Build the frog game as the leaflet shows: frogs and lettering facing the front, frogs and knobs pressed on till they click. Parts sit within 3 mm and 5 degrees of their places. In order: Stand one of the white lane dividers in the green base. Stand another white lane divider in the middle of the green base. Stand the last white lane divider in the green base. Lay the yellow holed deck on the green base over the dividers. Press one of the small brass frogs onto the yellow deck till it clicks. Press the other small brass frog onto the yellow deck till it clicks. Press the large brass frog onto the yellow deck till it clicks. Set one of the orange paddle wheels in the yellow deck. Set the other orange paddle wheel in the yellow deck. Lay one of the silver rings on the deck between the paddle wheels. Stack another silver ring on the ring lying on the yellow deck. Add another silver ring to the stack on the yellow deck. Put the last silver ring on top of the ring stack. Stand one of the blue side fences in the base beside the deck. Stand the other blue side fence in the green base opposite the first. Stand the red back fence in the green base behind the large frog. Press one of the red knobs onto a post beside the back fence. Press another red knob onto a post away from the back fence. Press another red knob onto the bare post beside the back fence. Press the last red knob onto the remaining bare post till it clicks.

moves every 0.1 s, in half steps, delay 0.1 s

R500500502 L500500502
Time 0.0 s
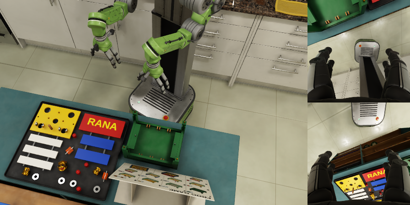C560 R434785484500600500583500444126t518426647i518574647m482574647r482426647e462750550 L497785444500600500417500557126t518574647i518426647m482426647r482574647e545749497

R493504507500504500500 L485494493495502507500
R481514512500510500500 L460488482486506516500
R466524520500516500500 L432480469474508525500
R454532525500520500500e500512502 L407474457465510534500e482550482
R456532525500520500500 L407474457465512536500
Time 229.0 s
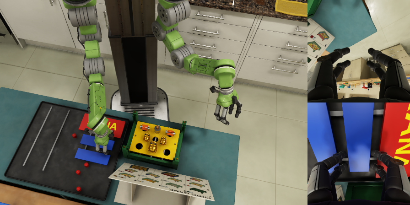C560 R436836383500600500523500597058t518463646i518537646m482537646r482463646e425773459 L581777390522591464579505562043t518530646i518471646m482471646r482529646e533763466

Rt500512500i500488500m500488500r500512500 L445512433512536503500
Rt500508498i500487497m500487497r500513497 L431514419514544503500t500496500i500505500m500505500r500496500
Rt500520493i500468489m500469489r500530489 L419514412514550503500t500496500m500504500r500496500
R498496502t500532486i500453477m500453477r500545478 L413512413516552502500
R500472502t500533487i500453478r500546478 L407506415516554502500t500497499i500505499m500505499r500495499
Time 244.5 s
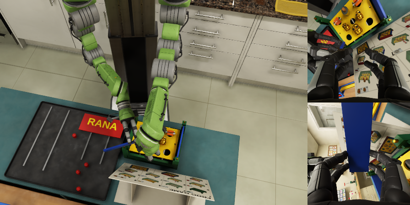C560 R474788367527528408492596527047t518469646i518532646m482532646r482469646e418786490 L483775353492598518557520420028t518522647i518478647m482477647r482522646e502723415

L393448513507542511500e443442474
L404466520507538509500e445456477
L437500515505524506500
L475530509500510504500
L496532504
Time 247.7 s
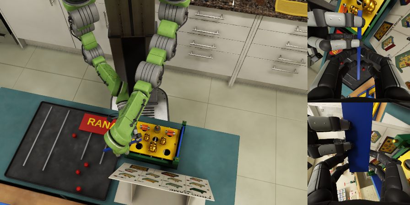C560 R474788367527528408492596527047t518469646i518532646m482532646r482469646e418785490 L461783360492596527528528408006t518511646i518489647m482489647r482510647e493730416

R500498504t500499500i500500501m500500501r500500501 Lt500469481i500542470m500542470r500460470
Rt500499500i500501500m500501500r500499500 Lt500469479i500543467m500543467r500459468
Rt500498500i500501500m500501500r500498500 Lm500542468r500459469
R500498504t500498500i500501500m500501500r500498500 Lr500460470
R499496512t500495500i500505500m500505500r500495500 Lt500470480
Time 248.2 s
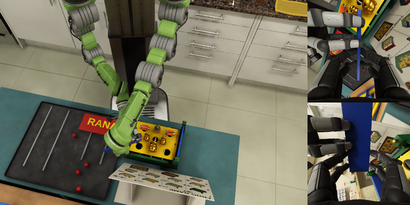C560 R474788367527528408492596527053t518466646i518535647m482535646r482466646e418785490 L461783360492596527528528408001t518508646i518491646m482492646r482509645e493730416

R491490533t500489500i500511500m500512500r500489500
R484480556t500485500i500515500m500515500r500485500
R476462579502502500500t500483501i500518500m500517500r500482500
R469458588510504501500t500482501i500518500m500518500r500481500 L500492504
R457504575536514502500t500484500i500517500m500517500r500482500 L504468498
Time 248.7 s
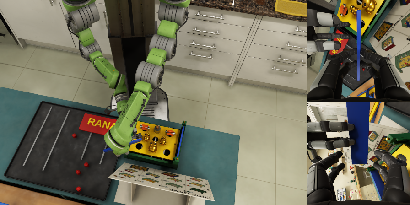C560 R470782380526529408492596528088t518447647i518552647m482552647r482448647e409781501 L461783360492596527528528408001t519508646i518491646m482492646r482509646e493729416

R451558553563522504500t500489500 L507448493498494498500
R456576539569522503500 L511466511495476494500
R461572532562520502500 L514498539493458491500
R463568532559520504500 L514518559493448487500
R460574536563522504500 L514530573490438485500
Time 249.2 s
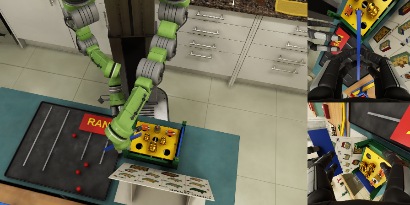C560 R457798393512572432500569573116t518433647i518566647m482566647r482434647e413777498 L463778363491597521548522415001t519508646i518491646m482492646r482509646e495733424

R452584539569524503500 L513542583490428483500
R450588537573526505500 L513552589490424481500
R449590535575526504500 L513554589488422481500
R459578528561520504500 L511550571490436485500
R472560521540514502500 L507542550495456490500
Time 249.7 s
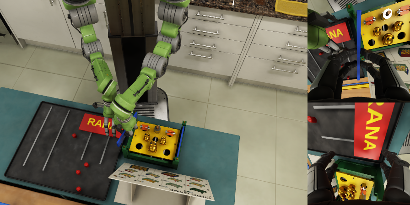C560 R444822404500599487518513597116t518433647i518566647m482566647r482434647e421774483 L466789385498600505593504463001t519508646i518491646m482492646r482509646e500754448

R487538513520508502500 L503528528499476494500
R497518506 L501516512
R500504502 L500506504
R500502502 L502504502
L502502502
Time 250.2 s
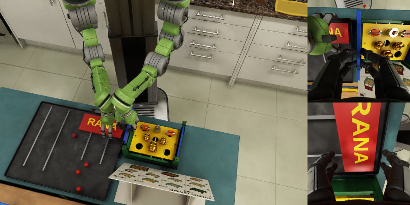C560 R441829407499600500523500597116t518433647i518566647m482566647r482434647e422774481 L467795389500600504597500477001t519508646i518491646m482492646r482509646e500758451

hold
hold
Li500543467r500461471
hold
L498498500
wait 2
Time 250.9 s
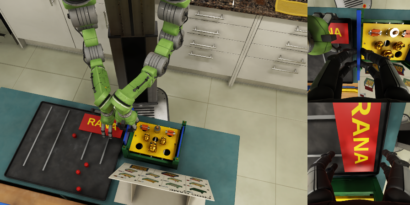C560 R441829407499600500523500597116t518433647i518566647m482566647r482434647e422774481 L467795389501600504597500477001t519508646i518491646m482492646r482509646e500758451

hold
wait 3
R499512494 L502500504500502502500
R499524488 L504502504500504504500
R499526490 L504508504500504502500
R500518496 L502512502e502504500
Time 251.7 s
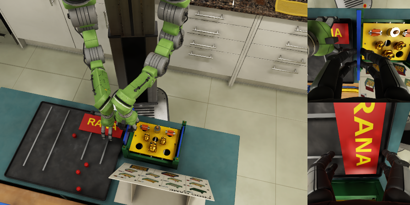C560 R441833405499600500523500597116t518433647i518566647m482566647r482434647e422776479 L467796389499600504597502475001t519508646i518491646m482492646r482509646e501759451

R500510500 L500508498e500498498
R500504500 L500504496e500496496
R500504500 L500504500496500500500e502502504
R500506502 L500506504494500503500e505508514
L501508506494500503500
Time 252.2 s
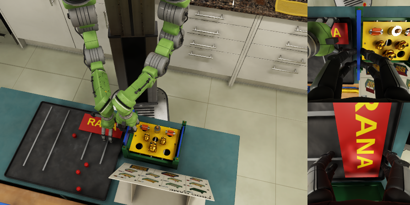C560 R441836404499600500523500597116t518433647i518566647m482566647r482434647e423776479 L467799389499600502597502475001t519508646i518491646m482492646r482509646e501759453

R502500502 L503510506496500500500
L502516504i500544466m500542468r500461472
L500518502498500500500e502508504
L500510502e502502502
Le502500500
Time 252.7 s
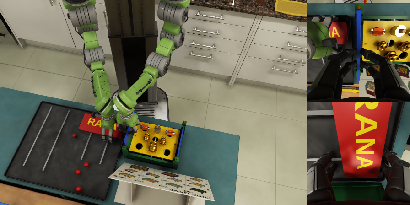C560 R441836404499600500523500597116t518433647i518566647m482566647r482434647e422776479 L467802389498600500597502475001t519508646i518491646m482492646r482509646e502762455

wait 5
R502500500
hold
hold
hold
L500524502t500483491i500525486m500524487r500478489
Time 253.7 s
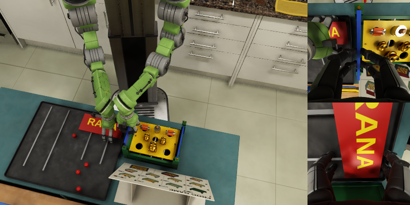C560 R441836404499600500523500597116t518433647i518566647m482566647r482434647e423776479 L467802389498600500597502475001t519508646i518491646m482492646r482509646e502762455

L500550502t500499500i500501500m500501500r500499500
L500558502t500501500i500499500m500499500r500501500
L500550502t500501500i500499500m500499500r500501500
L502532502t500501499i500499499m500499499r500501499
Lt500502499i500498499m500498499r500502499
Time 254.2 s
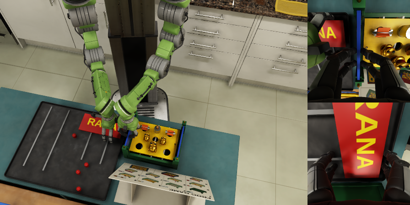C560 R441836404499600500523500597116t518433647i518566647m482566647r482434647e423776479 L467814389498600500597502475006t519511646i518488647m482489647r482511647e503769456

L500496502t500509500i500491500m500491500r500509500
L500492504t500512500i500489500m500488500r500512500
L500484504t500509501m500491501r500509501
L500474502i500496500
L500452502
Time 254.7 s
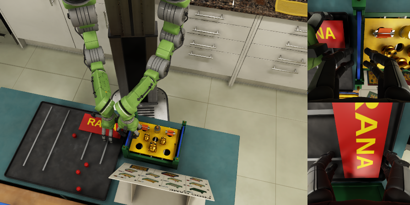C560 R441836404499600500523500597116t518433647i518566647m482566647r482434647e423776479 L467812389498600500597502475028t519522646i518478646m482479646r482522646e503768456

L502434502m500499500
L502430502
L500436502
L500460502
hold
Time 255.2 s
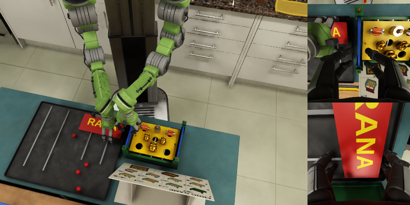C560 R441836404499600500523500597116t518433647i518566647m482566647r482434647e423776479 L467797389498600500597502475028t519522647i518478646m482477647r482522647e502759454

Le500482500
Re500502498 Le502484502
hold
hold
L528498503
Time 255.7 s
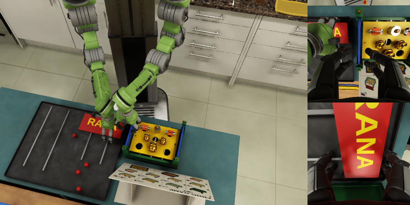C560 R441836404499600500523500597116t518433647i518566647m482566647r482434647e423777479 L467796389498600500597502475028t519522647i518478646m482477647r482522647e502757455

L563498504
L597500506
L619500508
L631498507
L625498501500506498500
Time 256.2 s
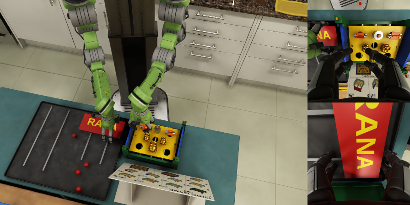C560 R441836404499600500523500597116t518433647i518566647m482566647r482434647e423777479 L489796390497600500597503475028t519522647i518478646m482477647r482522647e513757461

L584498477502526498500
L529494453502546500500
L461488438502558500500
L409482435502562498500
L381472442500564500500
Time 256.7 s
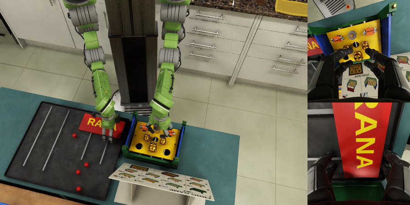C560 R442836404499600500523500597116t518433647i518566647m482566647r482434647e423777479 L498795380497600503582504443028t519522647i518478646m482477647r482522647e511750449

R498498504500500498500 L374464453498562502500
L374456465498560502500
L375450475500558502500
L376444485500558502500
L377440493500556502500e430444461
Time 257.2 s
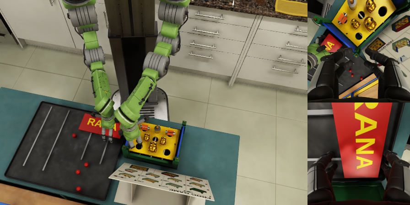C560 R441836404500600500523500597116t518433647i518566647m482566647r482434647e422777479 L466785369499600506540505408028t519522647i518478646m482477647r482522647e494736434

L378436503500554504500e428446469
L381430512500554504500e429444477
L386426522500552504500e430442483
L396434527500548502500e434446489
L424458522500536502500e451462493
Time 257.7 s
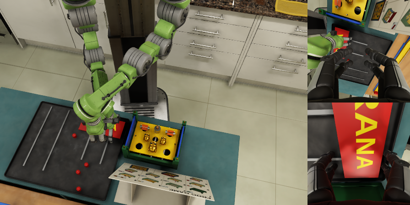C560 R441836404500600500523500597116t518433647i518566647m482566647r482434647e422777479 L435768371501600507491507401028t519522647i518478646m482477647r482522647e475720428

L453486515500522502500e472484497
L481504508498510502500e488500499
hold
L504502502500500502500
L504502504
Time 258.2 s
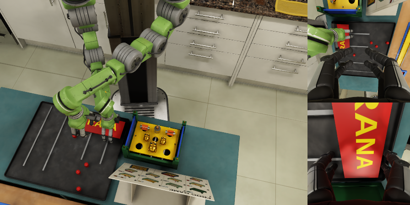C560 R441836404500600500523500597116t518433647i518566647m482566647r482434647e422777479 L425765373502600507477507403028t519522647i518478646m482477647r482522647e472718428

L502502504
hold
hold
hold
hold
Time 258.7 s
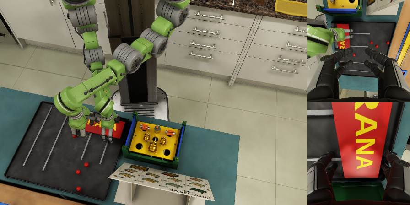C560 R441836404500600500523500597116t518433647i518566647m482566647r482434647e422777479 L425766373501600507477508403028t519522647i518478646m482477647r482522647e472719428

hold
L504498504
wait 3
Rt501506500i500496500m500495500r500505500
Rt501511500i500490500m500490500r500511500
Rt500511500i500489500m500489500r500511500
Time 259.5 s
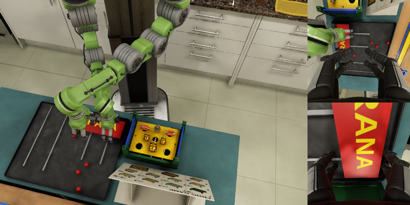C560 R441836404500600500523500597107t519439647i518562647m482561647r482438647e422777479 L426766373501600508477508403028t519522647i518478646m482477647r482522647e472719428

Rt500508500i500490500m500489500r500511500
Rt500505500i500501500m500490500r500499500
R502496502t500500501i500489501m500489501r500512501
Rt500518501i500464498m500466498r500537498
R500494502500498502500t500536497i500442488m500445488r500560487
